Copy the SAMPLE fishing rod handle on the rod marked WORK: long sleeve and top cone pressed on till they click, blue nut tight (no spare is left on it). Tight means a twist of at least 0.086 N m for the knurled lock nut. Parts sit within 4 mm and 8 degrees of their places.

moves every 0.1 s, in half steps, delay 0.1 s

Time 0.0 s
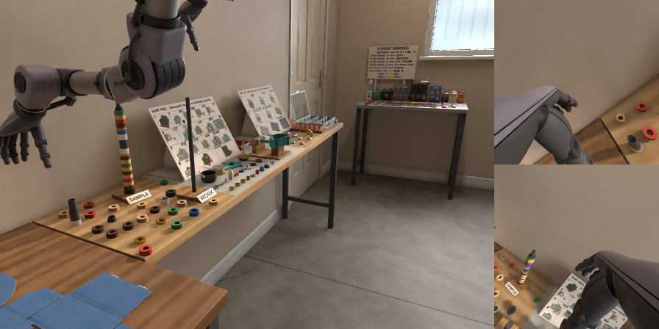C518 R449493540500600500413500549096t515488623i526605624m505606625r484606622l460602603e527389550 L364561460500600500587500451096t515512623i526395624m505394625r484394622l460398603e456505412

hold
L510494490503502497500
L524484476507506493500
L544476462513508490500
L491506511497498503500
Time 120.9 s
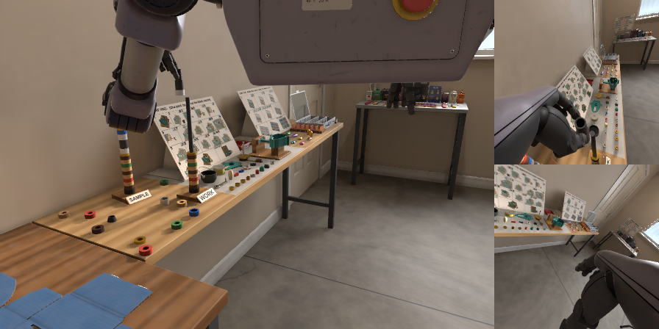C518 R602535481500600500502500600096t515488623i526605624m505606625r484606622l460602603e648431416 L450513518541591502516495401006t515468624i522439625m505455563r488457556l472460551e441526436

L518504513
L510504507
L505502503
L504502501
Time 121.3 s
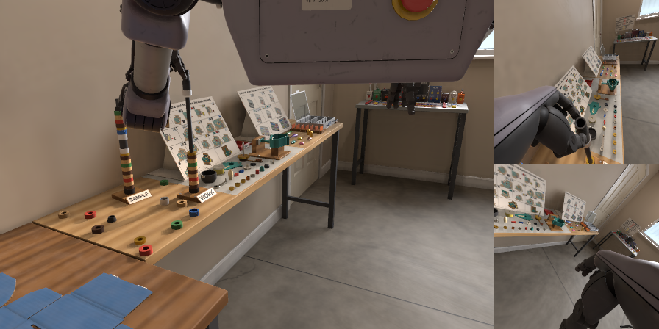C518 R602535481500600500502500600096t515488623i526605624m505606625r484606622l460602603e648431416 L453514520541591502516495401006t515468624i522439625m505455563r488457556l472460551e445526438

hold
hold
hold
L496502501
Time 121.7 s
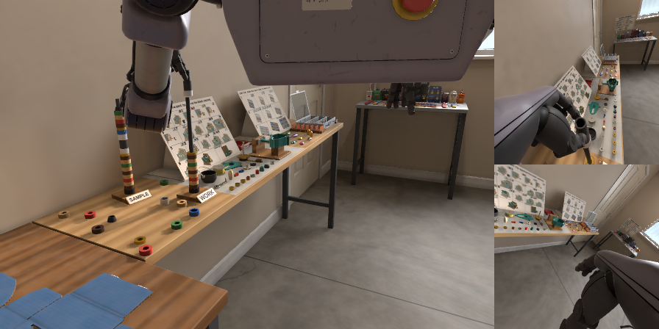C518 R602535481500600500502500600096t515488623i526605624m505606625r484606622l460602603e648431416 L453514520541591502516495401006t515468624i522439625m505455563r488457556l472460551e445527438

L496506501
L498512501
L500518500
L500534500
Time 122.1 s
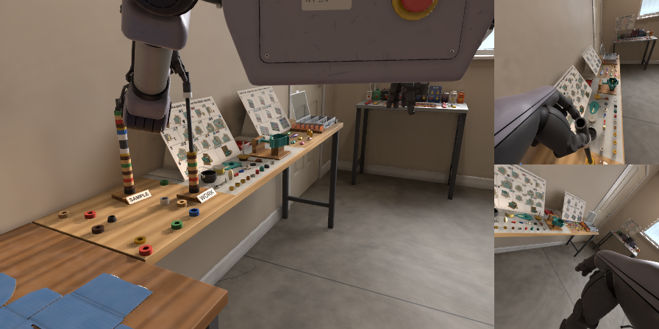C518 R602535481500600500502500600096t515488623i526605624m505606625r484606622l460602603e648431416 L452517521541591502516495401006t515468624i522439625m505455563r488457556l472460551e445528436

L500554500
L500580500
L500598500
L500606500
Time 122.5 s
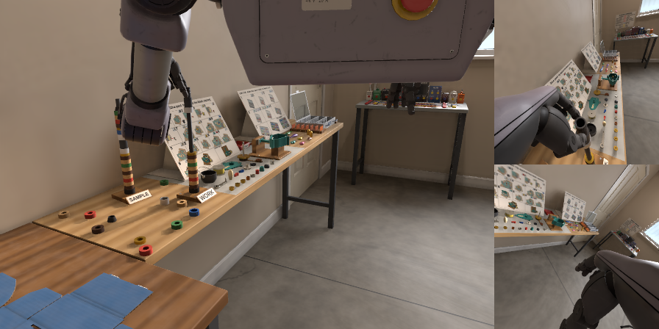C518 R602535481500600500502500600096t515488623i526605624m505606625r484606622l460602603e648431416 L452532521541591502516495401006t515468624i522439625m505455563r488457556l472460551e445534430

L500608500
L500596500
L500586500
L500562500
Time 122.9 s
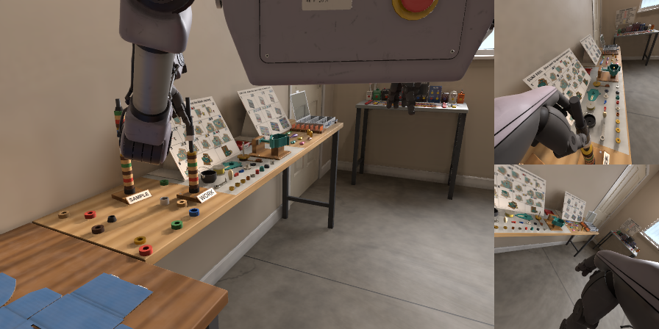C518 R602535481500600500502500600096t515488623i526605624m505606625r484606622l460602603e648431416 L452553521541591502516495401006t515468624i522440625m505455563r488457556l472460551e447541422

L500538500
L500518500
hold
L500502500
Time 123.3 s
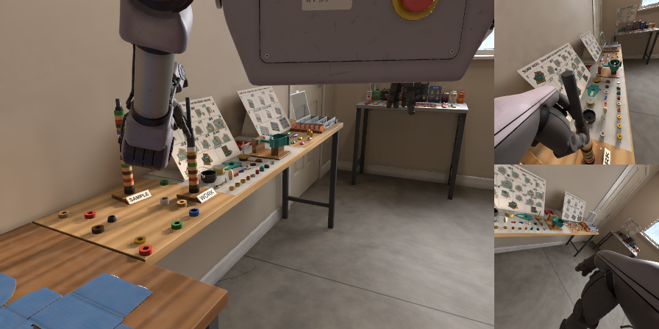C518 R602535481500600500502500600096t515488623i526605624m505606625r484606622l460602603e648431416 L452559521541591502516495401006t515468624i522440625m505455563r488457556l472460551e448542420

hold
Lt503488497i499513495
L502502499t503480493i498521491
L502504499t504477491i498524489
L502508499t504475491i498524489
L502514499
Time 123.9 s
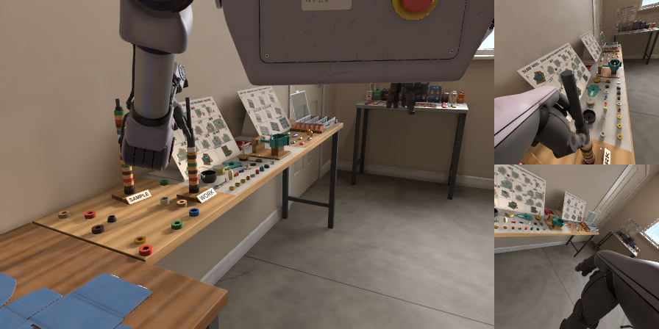C518 R602535481500600500502500600096t515488623i526605624m505606625r484606622l460602603e648431416 L452559521541591502516495401005t514468623i522441625m505455563r488457556l472460551e448542420

L504518499t505476491
L504522499t505478492i498521490
L505526496t505479493i498519492
L507528496t503480493
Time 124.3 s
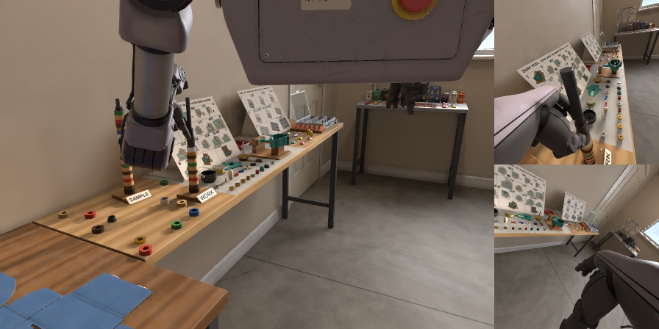C518 R602535481500600500502500600096t515488623i526605624m505606625r484606622l460602603e648431416 L452560521541591503516496401006t514469624i521442624m505455563r488457556l472460551e449543419

L507532496t503478493
L509534495t503477492i498519491
Lt504474491i499520490
L509534493t504478493i499517493
Lt503482495i499513495m500500501r500500501
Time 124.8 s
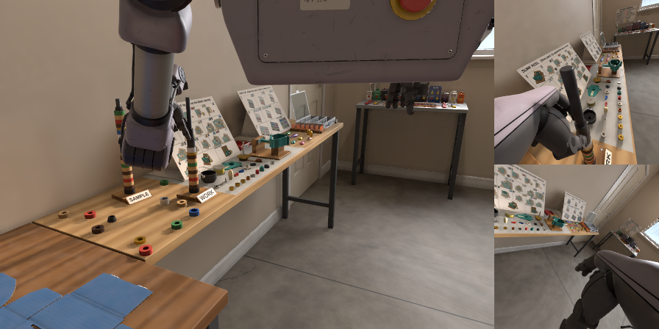C518 R602535481500600500502500600096t515488623i526605624m505606625r484606622l460602603e648431416 L452560521541591503516496401007t514471624i521444624m505455563r488457556l472460551e449543419

Lt502486497i499508497m500501502r500500502l500500501
L509532493t502492499i500503499m500501504r500501503l500501502
L509524493m500501504r500501503l500501503
L507512494m500500504r500501503l500501503
L507502494
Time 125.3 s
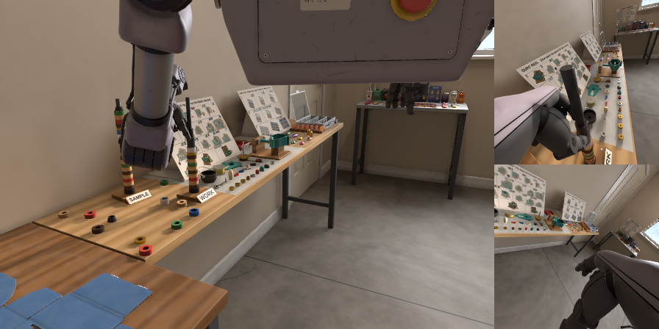C518 R602535481500600500502500600096t515488623i526605624m505606625r484606622l460602603e648431416 L452560521541591502516495401007t515472624i521442624m505456567r488458559l473461554e449543420

L505494496r500501502
L503490497i500507498l500500501
L502490499t502493498i499510497
L502492501t502492498i499512496m500500499r500500499l500500499
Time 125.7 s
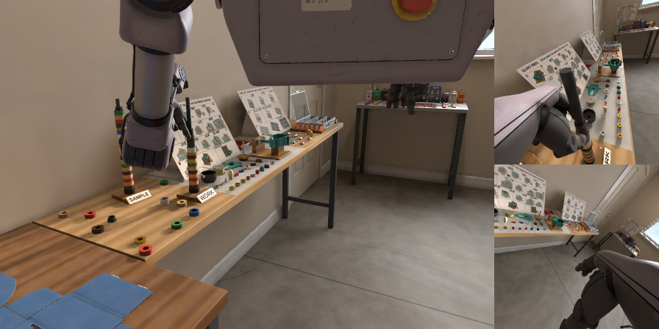C518 R602535481500600500502500600096t515488623i526605624m505606625r484606622l460602603e648431416 L452559520541591502516495401006t514469624i522439625m505456569r489459562l473461555e448543420

Lt502491498i499514495
Lt503490498i499515495m500500498r500499498
Lt503489497i499515494
Lt502491498i499512496l500500499
L502494499t501497499i500504499m500500501l500499500
L498496501t500501500i500499500r500501501l500500501
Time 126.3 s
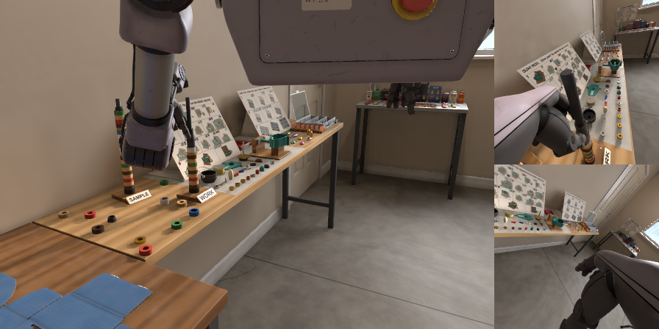C518 R602535481500600500502500600096t515488623i526605624m505606625r484606622l460602603e648431416 L452559520541591502516495401006t513469624i522439626m505456567r488459560l473461554e449542420

L490498501l500500501
L479506498t500501500i500499500
L462520490t500501500i500499500
L449536483501500502500t500504500i500496500m500500502r500500502l500501501
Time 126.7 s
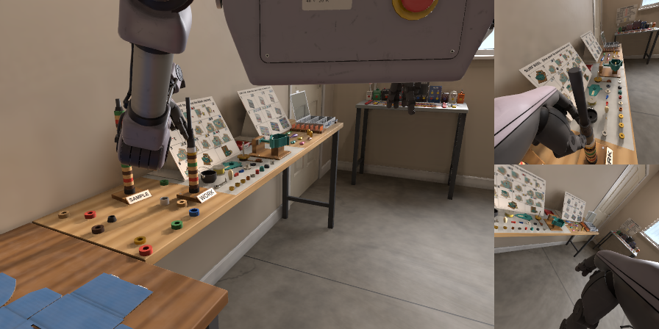C518 R602535481500600500502500600096t515488623i526605624m505606625r484606622l460602603e648431416 L448560520541591502516495401008t513470624i522438626m505456568r489459561l473461555e444542418

L446554470t501507500i501493500m500500504r500500503l500501503
L449570459501500502500t501510500i501490500m500500505r500500504l500501503
L457578452t501511500i501489500r500500503l500500503
L463580452501500502500t501511500i501489500m500500502r500500502l500500502
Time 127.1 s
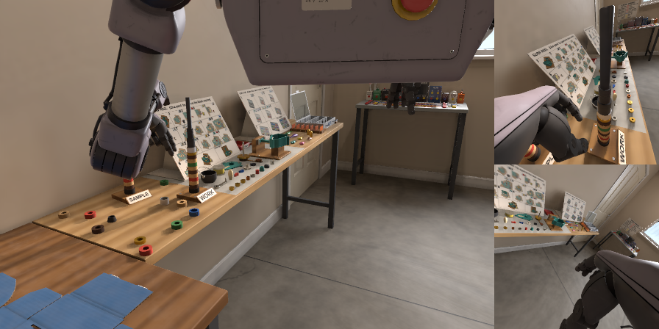C518 R602535481500600500502500600096t515488623i526605624m505606625r484606622l460602603e648431416 L437574512539592502516495401022t514480624i523428626m505456573r489460564l473462558e436543407

L470580459501500504500
L474578466m500500501r500500501
L485570477
L490560488
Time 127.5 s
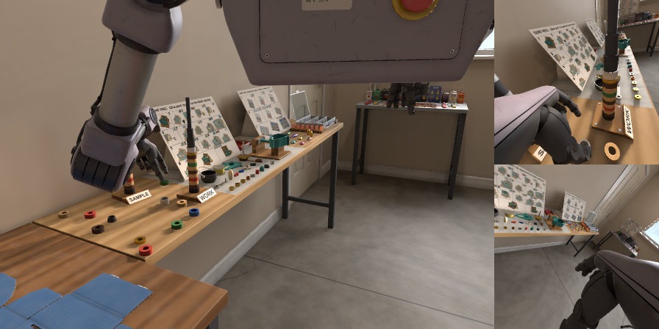C518 R602535481500600500502500600096t515488623i526605624m505606625r484606622l460602603e648431416 L431590505538592502516496401033t515487624i523421626m505456574r489460566l473462559e433545399

L496544495
L499532498
L500522500499498502500
L500516500
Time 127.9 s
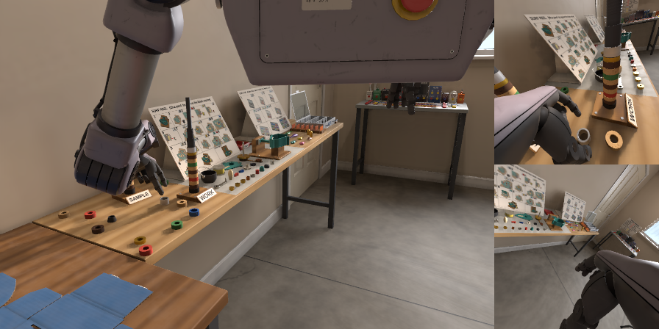C518 R602535481500600500502500600096t515488623i526605624m505606625r484606622l460602603e648431416 L431598504538593502516496401033t515487624i523421626m505456574r489460566l473462559e436546400

L501510502500500500500
L500508500
hold
hold
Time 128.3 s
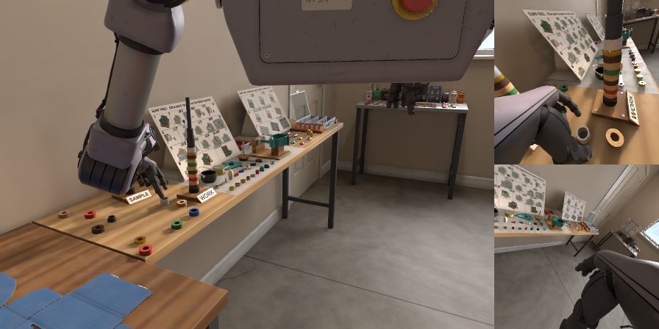C518 R602535481500600500502500600096t515488623i526605624m505606625r484606622l460602603e648431416 L431600504538593502516496401033t515487624i523421626m505456574r489460566l473462559e436546400

L500500500
hold
L500502500t500497500i500502500
L499510502t500493500i499506500
L499520504t500490500i499509500
L499528504t500489500i499510500
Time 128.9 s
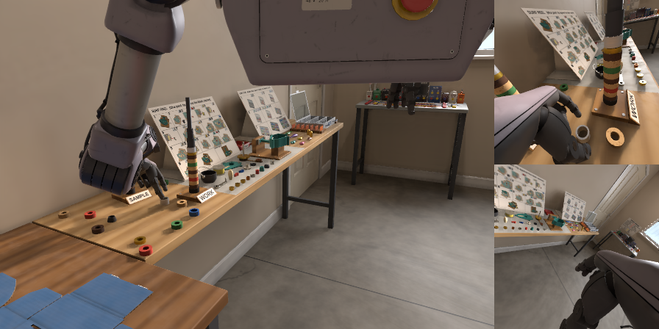C518 R602535481500600500502500600096t515488623i526605624m505606625r484606622l460602603e648431416 L431602504538593502516496401025t515481624i523426626m505456574r489460566l473462559e437546401

L499530502t500491500i499506500
L501524502t500497500i499506500
L500516500t500497500
L500508500i499505499
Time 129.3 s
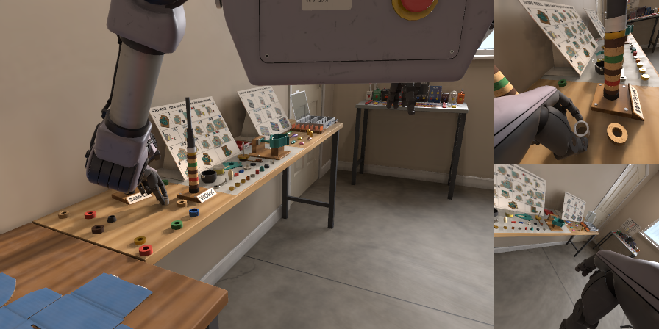C518 R602535481500600500502500600096t515488623i526605624m505606625r484606622l460602603e648431416 L431607505538593502516496401014t515474624i522434626m505456574r489460566l473462559e439547403

Lt501493498i500508497m500500498r500500498l500500499
Lt501489497i499511496m500500497r500500497l500500497
Lm500500497
Lt501489497i499510497m500500497r500500497
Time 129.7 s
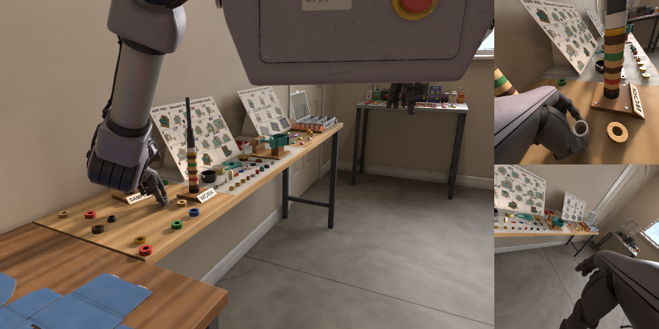C518 R602535481500600500502500600096t515488623i526605624m505606625r484606622l460602603e648431416 L431608505538593502516496401012t514473624i522436625m505456571r489460563l473462557e439547403

L500490500m500500497r500500497l500500498
L500478500m500500497l500500498
L500460500m500500497r500500497l500500498
L501444502t503489498m500500497l500499498
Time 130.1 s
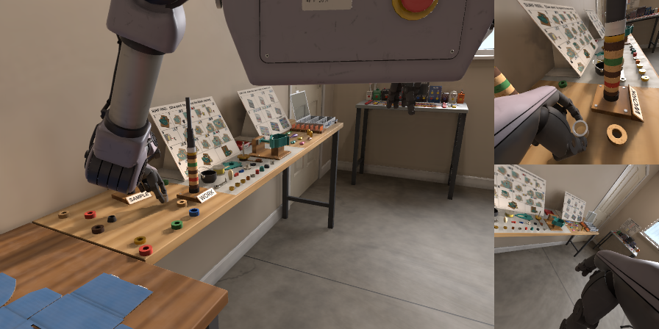C518 R602535481500600500502500600096t515488623i526605624m505606625r484606622l460602603e648431416 L431603505537593502517496401012t514473624i522436625m505456568r489460560l473462554e437546402

L501422504
L504404505m500500497r500499498l500499498
L505398505
L506394507
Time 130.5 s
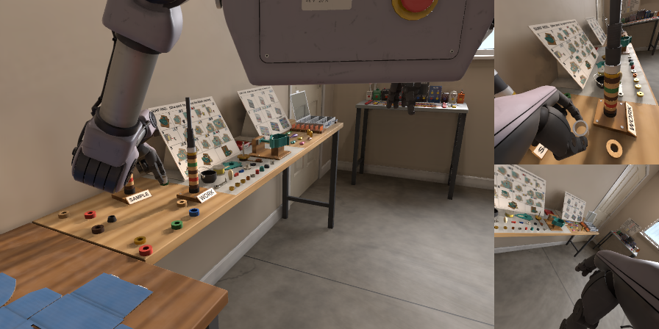C518 R602535481500600500502500600096t515488623i526605624m505606625r484606622l460602603e648431416 L432584506537593503517496401012t515473624i522436625m505456564r488459557l473461552e432544400

L507394509m500499498r500499498l500499499
L509394510
L509396510
L512394511
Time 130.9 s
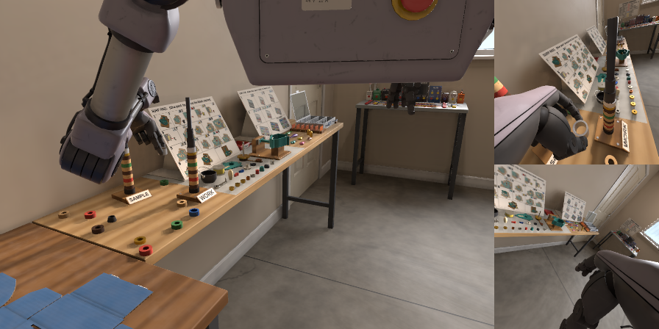C518 R602535481500600500502500600096t515488623i526605624m505606625r484606622l460602603e648431416 L433561507537593503517496401013t515473624i522436625m505455563r488458556l472460551e427540404

L512396513
L515396516
L516398518
L518402520
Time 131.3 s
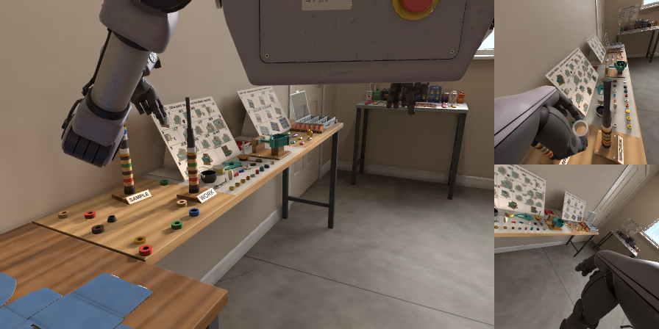C518 R602535481500600500502500600096t515488623i526605624m505606625r484606622l460602603e648431416 L436539511537593503517496401013t515473624i522436625m505455562r488458556l472460551e426534414

L523414523
L528432525
L539456528
L546480531
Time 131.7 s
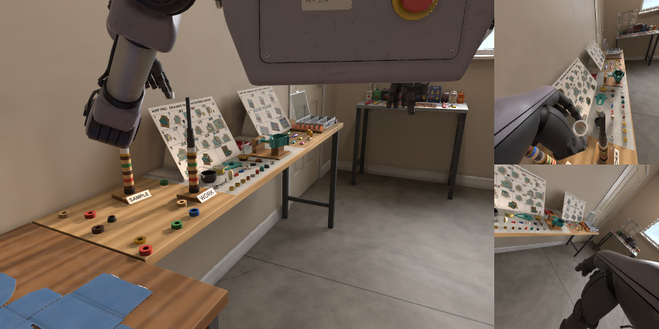C518 R602535481500600500502500600096t515488623i526605624m505606625r484606622l460602603e648431416 L442524516538593502517496401013t515473624i522436625m505455562r488458556l472460551e434530427

L549498527
L545506520
L530508512
L519504507
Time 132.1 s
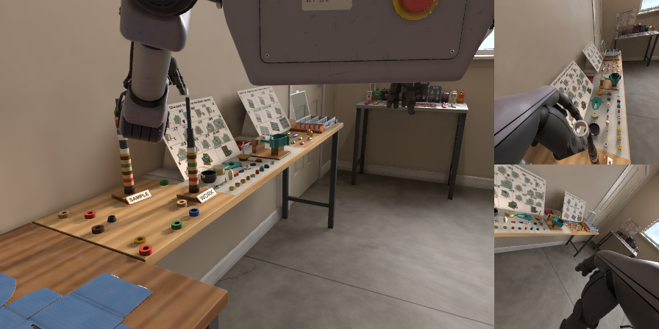C518 R602535481500600500502500600096t515488623i526605624m505606625r484606622l460602603e648431416 L452524520538593502516496401013t515473624i522436625m505455562r488458556l472460551e446531433

hold
L502500501
hold
hold
L501504498
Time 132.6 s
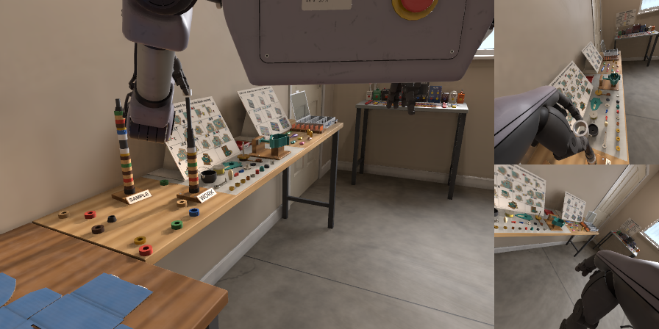C518 R602535481500600500502500600096t515488623i526605624m505606625r484606622l460602603e648431416 L453525521538593502516496401013t515473624i522436625m505455562r488458556l472460551e447532434

L501508498
L500512500
L500518500
L500538500
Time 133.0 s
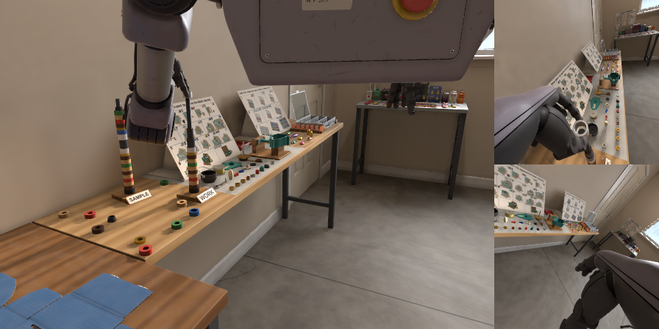C518 R602535481500600500502500600096t515488623i526605624m505606625r484606622l460602603e648431416 L453527521538593502516496401013t515473624i522436625m505455562r488458556l472460551e447533432

L500558500
L500576500
L500586500
L499574498
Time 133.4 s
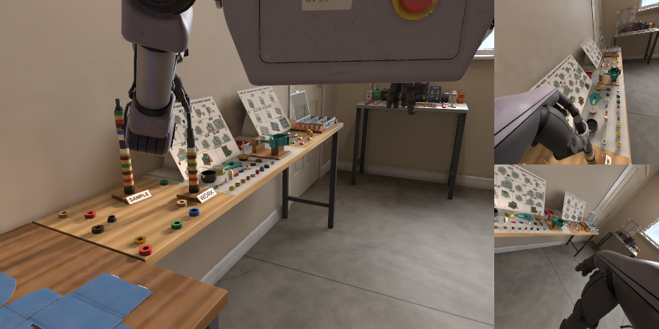C518 R602535481500600500502500600096t515488623i526605624m505606625r484606622l460602603e648431416 L453542521538593502516495401013t515473624i522436625m505455562r488458556l472460551e448538426

L500554500
L500534500
L500522500
L500522500
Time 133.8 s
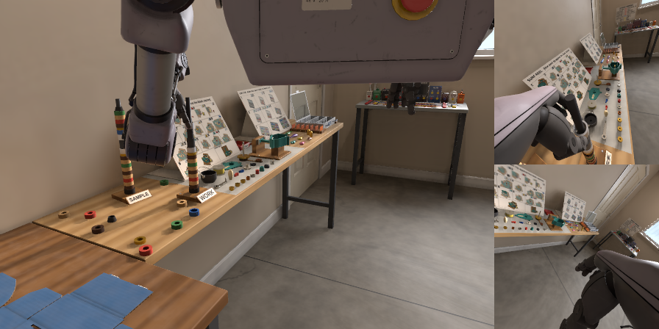C518 R602535481500600500502500600096t515488623i526605624m505606625r484606622l460602603e648431416 L453551520538593502516496401013t515473624i522436625m505455562r488458556l472460551e449541423

L500528500
L500532500
L500532500
L500520500
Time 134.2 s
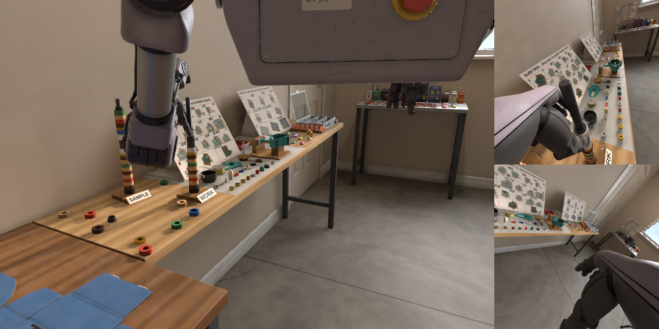C518 R602535481500600500502500600096t515488623i526605624m505606625r484606622l460602603e648431416 L453558520538593502516496401013t515473624i522436625m505455562r488458556l472460551e450543421

hold
hold
L498500501t501494499i499505499
L496502499t499500500i500501500
L487504498t500501500i500499500
